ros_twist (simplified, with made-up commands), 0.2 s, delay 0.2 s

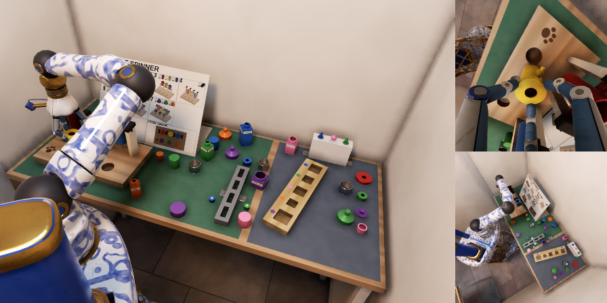R 499 -38 123, 0 0 -100, 79 -61 0, 48, tips 0 -32 146, 27 16 146, -28 16 146. Base. Camera -513 -164 838, 69 -31 -66, -37 -93 5

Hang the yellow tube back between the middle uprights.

twist: {linear: {x: -0.022, y: -0.019, z: 0.045}, angular: {x: -0.10, y: -0.07, z: 0.20}}
gripper: {position: 0.029}
thumb: {thumb_x: 0.000, thumb_y: 0.012, thumb_z: -0.003}
index: {index_x: -0.001, index_y: -0.007, index_z: -0.004}
middle: {middle_x: 0.006, middle_y: -0.005, middle_z: -0.001}
cmd_vel: {linear: {x: 0.000, y: 0.000}, angular: {z: 0.00}}
